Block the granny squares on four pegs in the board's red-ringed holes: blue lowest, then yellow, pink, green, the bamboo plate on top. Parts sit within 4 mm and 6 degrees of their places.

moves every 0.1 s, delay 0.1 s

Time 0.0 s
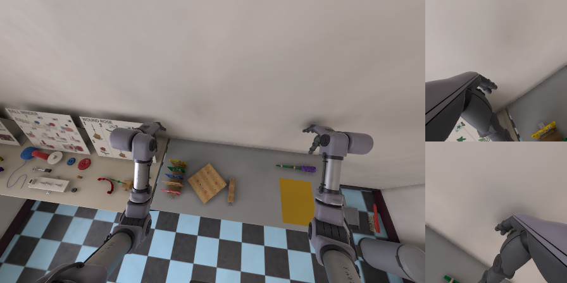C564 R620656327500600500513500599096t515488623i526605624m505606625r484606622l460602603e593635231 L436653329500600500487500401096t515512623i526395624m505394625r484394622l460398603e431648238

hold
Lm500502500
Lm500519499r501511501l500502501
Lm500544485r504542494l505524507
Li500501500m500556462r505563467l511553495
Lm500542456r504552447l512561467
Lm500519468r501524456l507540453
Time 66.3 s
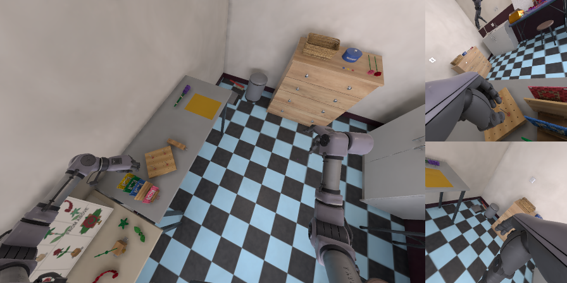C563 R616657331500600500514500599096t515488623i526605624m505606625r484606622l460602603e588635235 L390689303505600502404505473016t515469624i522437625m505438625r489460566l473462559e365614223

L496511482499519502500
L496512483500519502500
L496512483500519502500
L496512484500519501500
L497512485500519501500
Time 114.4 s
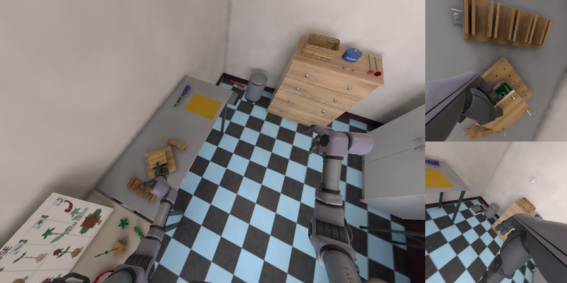C563 R616657331500600500514500599096t515488623i526605624m505606625r484606622l460602603e588635235 L411716320468515594503401517000t515460624i521445625m505446625r488458556l472460551e433653208

L500500500492500497500t500501500i500499500m500499500r500501500l500501501
L500502500490500496500
L501504499488500495500t500499500i500501500m500501500
L501503499486500495500t500499500i500501500m500501500
L501502499486500495500t500501499i500499499m500499499
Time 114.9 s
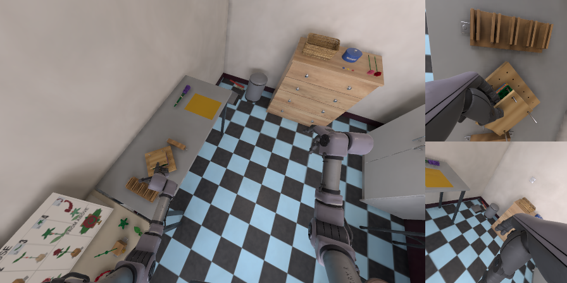C563 R616657331500600500514500599096t515488623i526605624m505606625r484606622l460602603e588635235 L411717320470532590497405532003t515462625i521444626m505445626r488458556l472461552e433653211

L501501498488500496500t500505499i501495499m500494499r500500501l500500501
L502501497491500497500t500508499i501491499m500491499r500501505l500501504
L502502495494499498500t500506500i501494500m500493500l500501505
L502503495t500503500i500498500m500497500r500501506l500501505
L502504493m500501500r500501505l500501504
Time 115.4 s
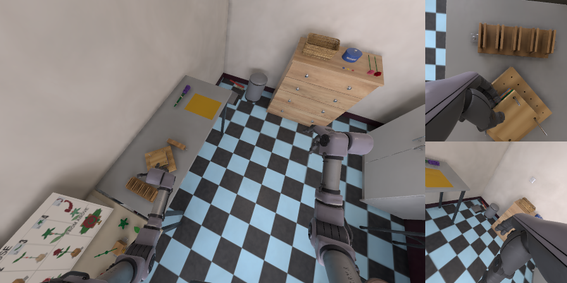C563 R616657331500600500514500599096t515488623i526605624m505606625r484606622l460602603e588635235 L412719318472550582491414550018t515469624i522436625m505437625r489459561l473462556e432654216

L503503490m500501500r500501505
L505499487r500500503l500500502
L506494482t500502500i500498500m500497500
L507485476t500504500i500496500m500496500
L504476470t500502500i500498500m500498500
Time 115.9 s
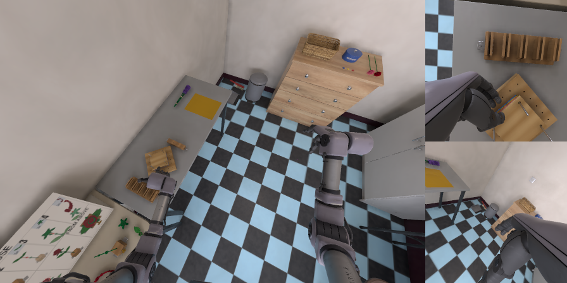C563 R616657331500600500514500599096t515488623i526605624m505606625r484606622l460602603e588635235 L414718310472550582491414550019t515470624i522436625m505436625r489460566l473462560e434653210

L495470467t500505500i500496500m500496500
L485470467t500502500i500498500m500498500
L483475474t500505500i500495500m500495500
L487482483t500507500i501493500m500493500
L494491492
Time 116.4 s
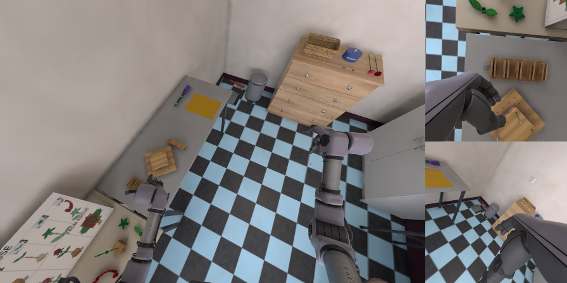C563 R616657331500600500514500599096t515488623i526605624m505606625r484606622l460602603e588635235 L410704295472551582491414550030t515476624i522431625m505431625r489460566l473462560e429650192

hold
hold
hold
hold
hold
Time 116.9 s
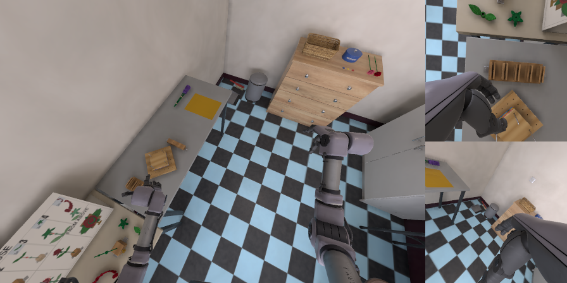C563 R616657331500600500514500599096t515488623i526605624m505606625r484606622l460602603e588635235 L409703294472550582491414550040t515481624i523426625m505426625r489460566l473462560e427649189

hold
hold
hold
hold
hold
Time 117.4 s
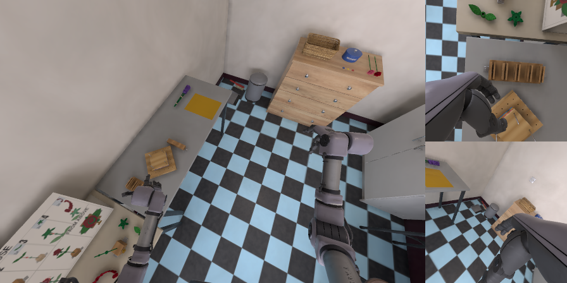C563 R616657331500600500514500599096t515488623i526605624m505606625r484606622l460602603e588635235 L409703294472550582491414550040t515481624i523426625m505425625r489460566l473462560e427649189

done
